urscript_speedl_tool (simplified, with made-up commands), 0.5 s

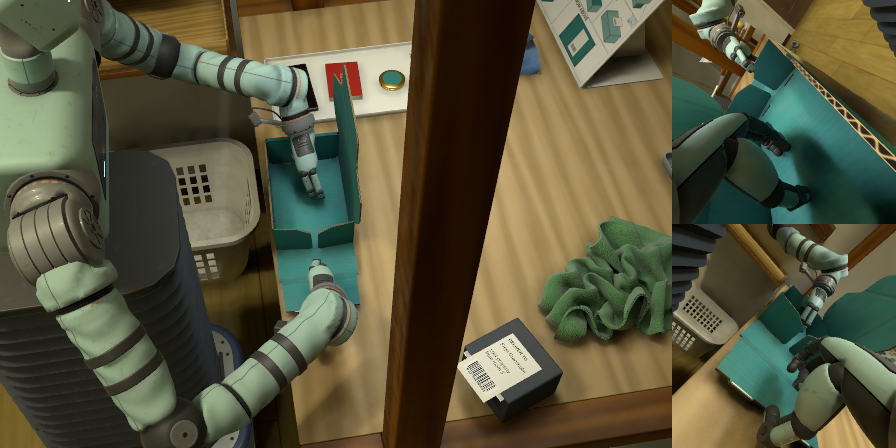R -45 1264 815, -1 97 25, -4 -25 97, 29, tips 13 11 91, 13 67 91, 5 37 62. L -63 1267 1075, 18 98 3, -27 2 96, 45, tips 11 -10 104, 17 -65 105, 4 -69 105. Base. Camera 2082, -1 79 61, 100 1 0

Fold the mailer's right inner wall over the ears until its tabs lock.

right: speedl(in_tool([0.002, 0.051, -0.059, -0.29, -0.01, -0.01]), a=5)
right: rq_move(173)
right: set_thumb([0.000, 0.000, 0.000])
right: set_index([0.000, 0.000, 0.000])
right: set_middle([0.000, 0.000, 0.000])
left: speedl(in_tool([0.000, 0.000, 0.000, 0.00, 0.00, 0.00]), a=5)
left: rq_move(108)
left: set_thumb([0.000, 0.000, 0.000])
left: set_index([0.000, 0.000, 0.000])
left: set_middle([0.000, 0.000, 0.000])
set_base([0.000, 0.000, 0.000])
